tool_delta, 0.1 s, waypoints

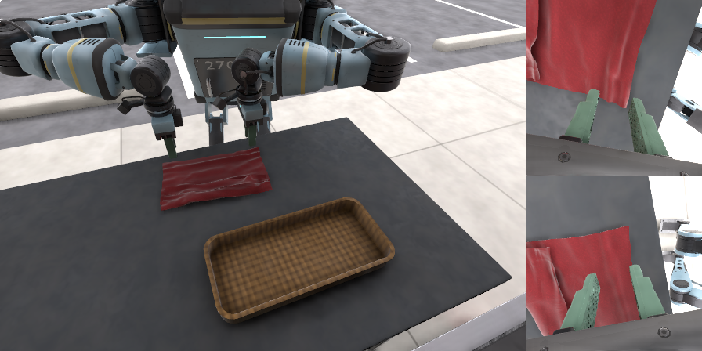R -243 483 564, 0 100 -2, -29 2 96, 35. L -28 485 626, 1 100 -3, -28 3 96, 35. Base. Camera 552, 1 72 69, 100 -2 0

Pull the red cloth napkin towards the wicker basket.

R500505499498500501500 L499506500498500500500 B500500500
